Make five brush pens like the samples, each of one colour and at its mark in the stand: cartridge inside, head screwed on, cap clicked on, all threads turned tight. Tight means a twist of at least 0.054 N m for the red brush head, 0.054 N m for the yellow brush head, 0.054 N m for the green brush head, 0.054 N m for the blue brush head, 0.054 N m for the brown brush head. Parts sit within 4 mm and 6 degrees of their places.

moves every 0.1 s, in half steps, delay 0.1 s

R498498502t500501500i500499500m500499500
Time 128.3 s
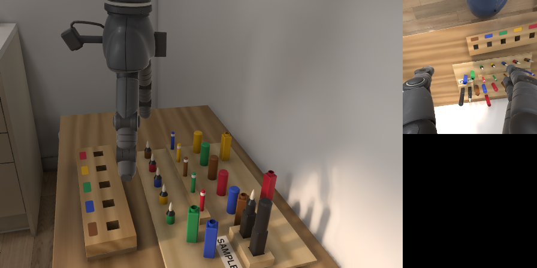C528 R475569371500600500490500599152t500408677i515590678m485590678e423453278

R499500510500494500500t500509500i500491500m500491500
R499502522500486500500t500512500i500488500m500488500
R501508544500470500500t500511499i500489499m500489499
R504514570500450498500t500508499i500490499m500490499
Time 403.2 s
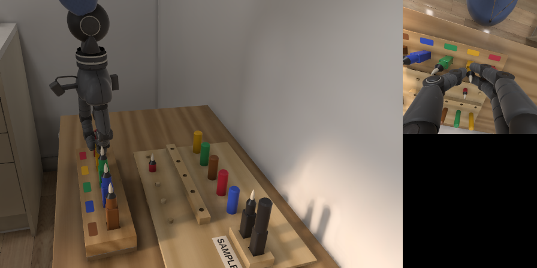C528 R446605423500600500460500592003t500483679i515507677m485510678e452472325

R498500502500552500500
R498498502500536500500t500504497i500501499m500493496e504510492
Rt500505496i500503500m500490495
Rt500507495i500504500m500487494
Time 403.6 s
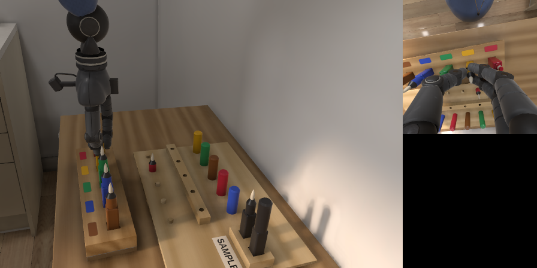C528 R445605423500600500490500600002t500484678i515505675m485511678e453474324

Rt500511494i500504500m500485493
Rt500513495i500504501
Rt500516495
hold
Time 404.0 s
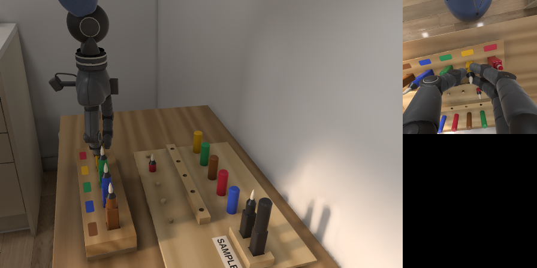C528 R445606423500600500491500600003t500484676i515508675m485511677e453474324

R498496502500502500500
Rt500502500i500496500m500493498
Rt500503499i500493500m500488496
Rt500505499i500492500m500487495
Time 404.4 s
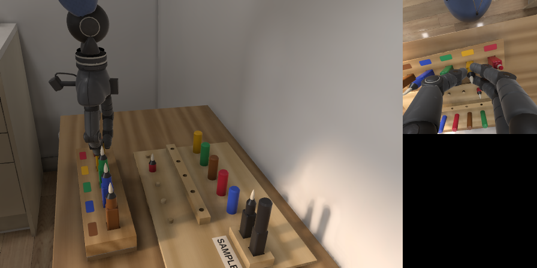C528 R445605423500600500492500600004t500483678i515507676m485511677e453474324

Rt500508497i500492499m500485493
Rt500512495i500493497m500485493
R498498502500516500500t500517493i500495496
R498498502500540500500
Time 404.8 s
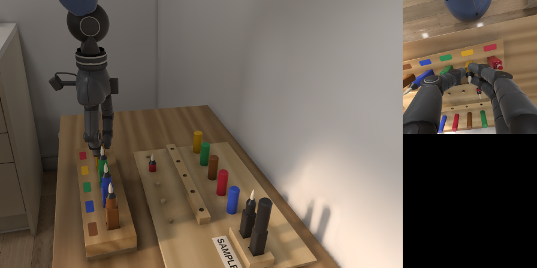C528 R445605423500600500493500600003t500482678i515505676m485509677e453474324

R498496502500554500500e504512494
R498496502500556500500
R498496502500542500500
hold
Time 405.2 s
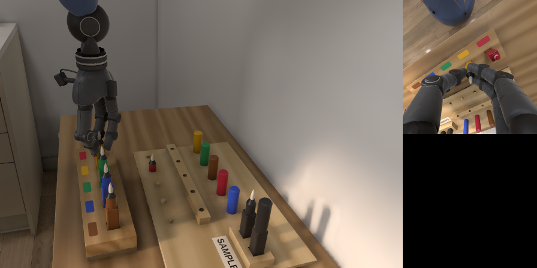C528 R445605423500600500533500594001t500484677i515503674m485511677e454476323

R498496502500504500500t500503499i500504501m500493497
Rt500504498i500507502m500489495
Rt500506497i500509502m500485493
Rt500508497i500510503m500486494
Rt500504498i500504501m500493497
Rt500499500i500499500m500501500
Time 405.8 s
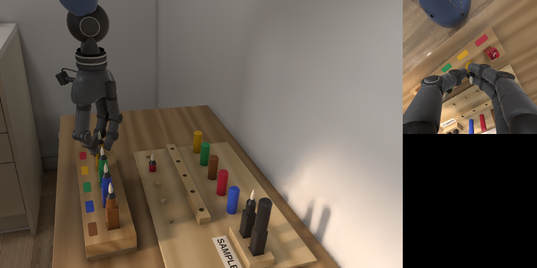C528 R445605423500600500535500594003t500484677i515505675m485512677e454477323

Rt500498500i500501500m500502500
Rt500497500i500503500m500502500
Rt500496500i500505500m500503499
Rt500492500i500514502m500508500
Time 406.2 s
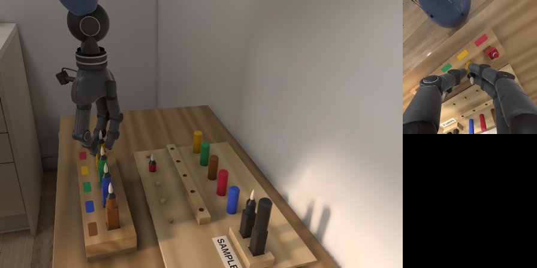C528 R445605423500600500535500594008t500480677i515506674m485516678e454476323

Rt500495500i500518503m500508500
Ri500519504m500507500
Ri500509502m500502500
Ri500501501m500499500
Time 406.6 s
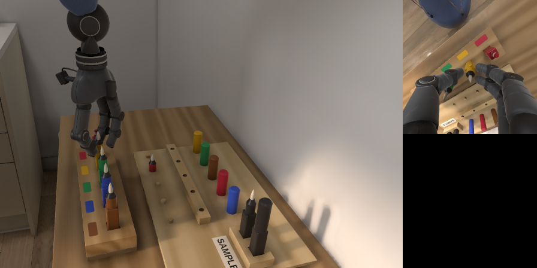C528 R445605423500600500535500594026t500475677i515525678m485524678e454477323

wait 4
Rt500501499
hold
R498488502
R498470502
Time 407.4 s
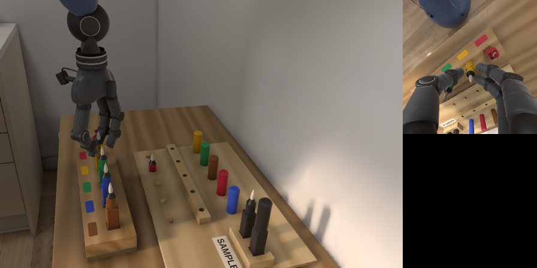C528 R445605423499600500535500594024t500476676i515523678m485523678e454476323

R498442502e481462491
R498412504500498500500e469444486
R509422509500474500500e472452492
R525462514498440500500e486472507
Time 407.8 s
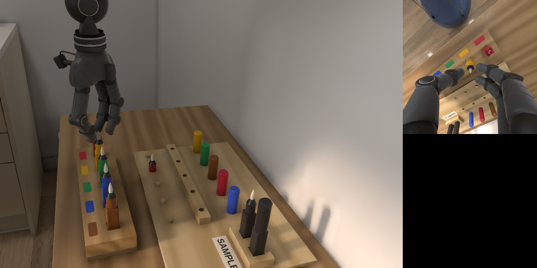C528 R446591423500600500532500595024t500476676i515523678m485523678e448466321

R539492518498420500500e497488520
R541506521500416500500e501494522
R539510520500414500500e501494524
R537514518500414498500e500496526
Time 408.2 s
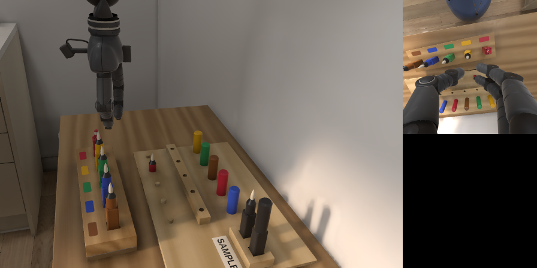C528 R454590427499600500473500596024t500476676i515523678m485523678e447463326

R537516520500414498500e500496528
R539520520500412498500e494482538
R539522520500410500500e491480542
R539526520500410500500e498492540
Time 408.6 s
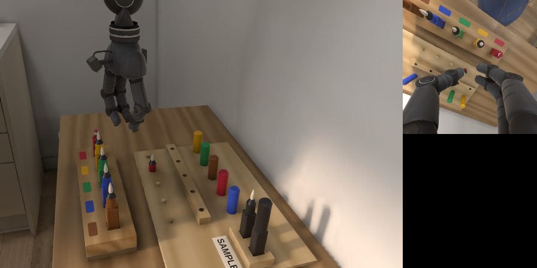C528 R463594431499600500419500559024t500476676i515523678m485523678e446459335

R541534521502412498500e504504538
R537540518502420498500e508512537
R527546514500434498500e512518535
R519546509500454498500e512522529
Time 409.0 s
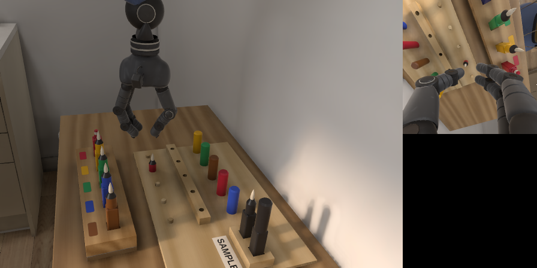C528 R472603435499600500400499500024t500476676i515523678m485523678e447461343

R510540507500472498500e513522519
R504528504502486498500e511520511
R500516502
R498506502
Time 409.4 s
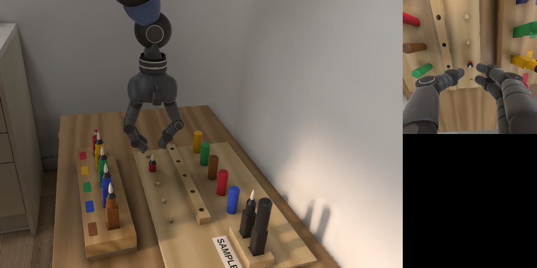C528 R474610436499600500402499481024t500476676i515523678m485523678e448464346

R498500502500500500500
hold
hold
R498510502
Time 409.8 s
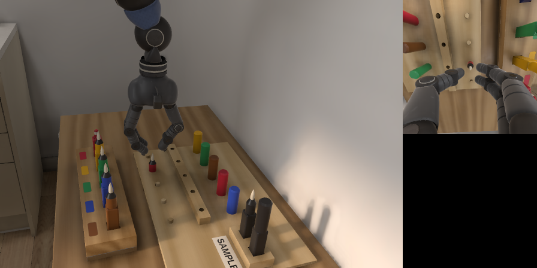C528 R474612436499600500402499481024t500476676i515523678m485523678e449464346

R498522504
R498536504
R498544502
R496542502
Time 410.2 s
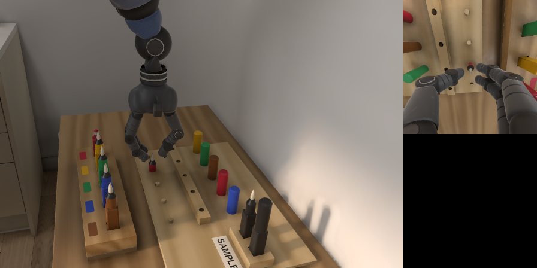C528 R474619436499600500402499481024t500476676i515523678m485523678e452470348

R498532502
R498520502
R498510500
R498504500
